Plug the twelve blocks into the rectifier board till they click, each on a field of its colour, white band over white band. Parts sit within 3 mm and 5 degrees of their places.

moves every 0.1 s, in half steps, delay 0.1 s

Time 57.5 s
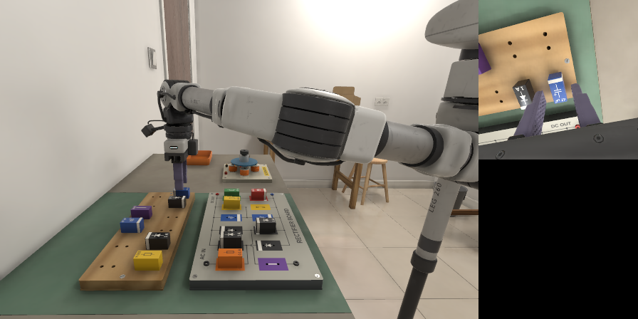C517 R463565398500600500498500600037e525513333

R500532500
R500518500
hold
hold
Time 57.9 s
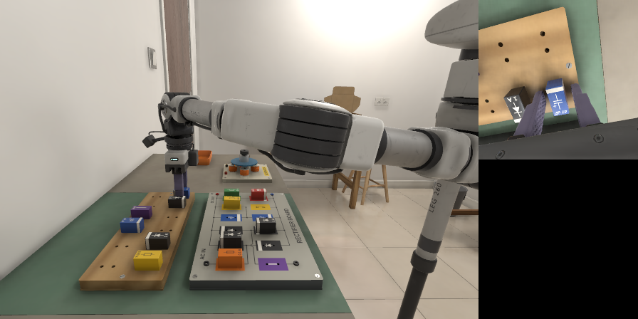C517 R463571398500600500498500600037e524516332

hold
R500500500500500500463
hold
hold
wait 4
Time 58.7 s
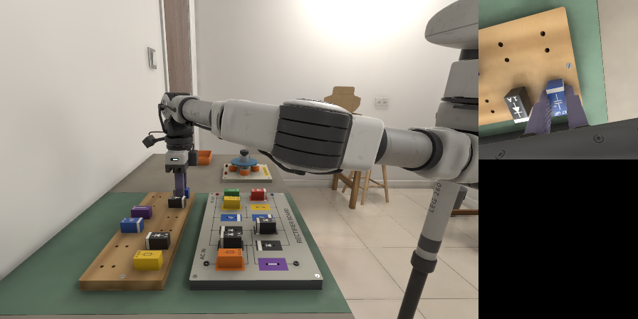C517 R463571398500600500498500600019e524516332

hold
R500488500
R500468500
R505450496500508500500
R516442491500526500500
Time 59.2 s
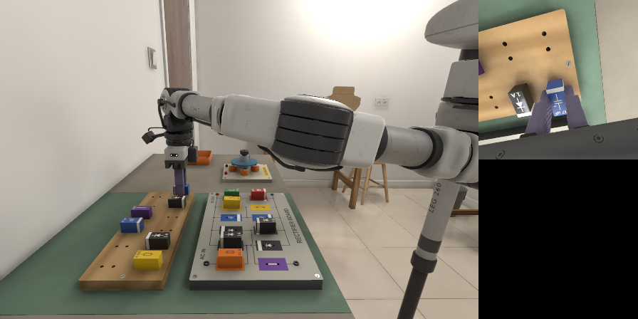C517 R463567398500600500498500600019e524515332

R531450485500548500500
R545464477499570498500e517494458
R555482474499586498500
R558494471499598498500
